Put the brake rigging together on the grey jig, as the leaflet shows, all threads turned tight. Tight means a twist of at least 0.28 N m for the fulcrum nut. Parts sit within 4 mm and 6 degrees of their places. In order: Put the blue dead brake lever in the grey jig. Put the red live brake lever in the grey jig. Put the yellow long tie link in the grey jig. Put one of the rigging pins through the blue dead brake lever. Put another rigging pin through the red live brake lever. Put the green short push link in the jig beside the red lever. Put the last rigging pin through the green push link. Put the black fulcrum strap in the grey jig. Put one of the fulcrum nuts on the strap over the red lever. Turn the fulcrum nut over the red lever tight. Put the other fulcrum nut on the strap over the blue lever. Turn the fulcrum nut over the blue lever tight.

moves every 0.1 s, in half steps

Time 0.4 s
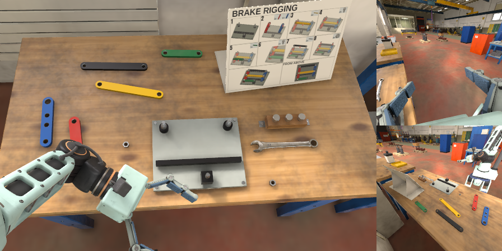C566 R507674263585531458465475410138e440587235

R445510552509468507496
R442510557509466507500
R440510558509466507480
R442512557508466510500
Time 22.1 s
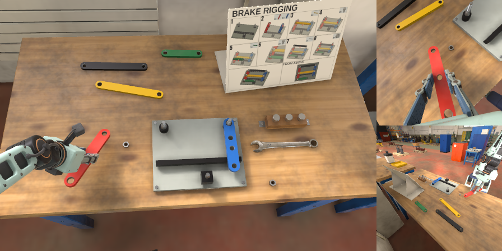C566 R437724320516594530589500454036e427592242

R527488505495536504500e486508509
R529486504495538504500e493506509
R530488502497536503500
R530488502497536503500
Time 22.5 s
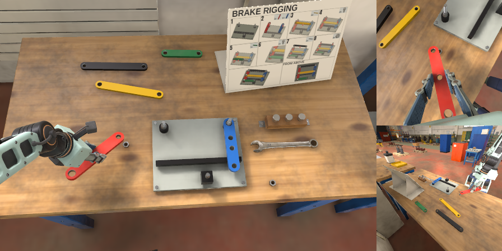C566 R444722321520596520572500431036e425593244

R529488504499538503500
R529488504499538503500
R529488504499538503500
R529486504499536503500
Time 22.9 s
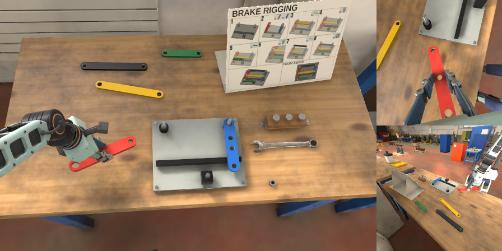C566 R450720322523597512549500413036e425595247

R529488504501536502500
R531488504501538502500
R529486504501538502500
R531488504500538500500e488514519
